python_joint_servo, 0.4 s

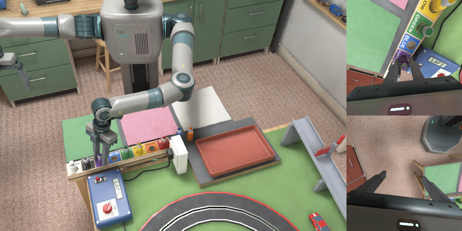R joints 124 77 -96 110 -73 113 -145, 449 -502 232, 0 0 -100, 0 100 0, 128. L joints 87 2 -83 72 78 -83 32, 701 -127 50, 20 -16 -97, 62 79 0, 36. Torso joints 559. Camera 1424 136 1130, -66 4 -75, 4 100 1
right.servo_j([2.160, 1.351, -1.674, 1.913, -1.281, 1.968, -2.529])
right.gripper.move(0.128)
left.servo_j([1.527, 0.029, -1.452, 1.251, 1.356, -1.447, 0.554])
left.gripper.move(0.036)
torso.move(0.559)

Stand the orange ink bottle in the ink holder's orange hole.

right.servo_j([2.160, 1.352, -1.674, 1.913, -1.281, 1.968, -2.528])
left.servo_j([1.556, 0.026, -1.433, 1.248, 1.377, -1.474, 0.551])
